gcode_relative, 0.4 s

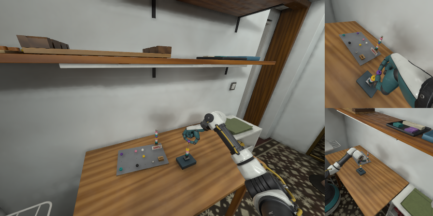R 504 -456 167, -7 25 -97, 96 30 0, 5, tips 18 32 106, 18 60 108, 7 44 67, -10 41 60, -22 41 55. Base. Camera 105 -50 628, 80 -44 -40, -47 -88 3

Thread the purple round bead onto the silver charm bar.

G91 G1 X1.1 Y0.4 Z-34.5 A0.0 B0.0 C0.0 S2.2
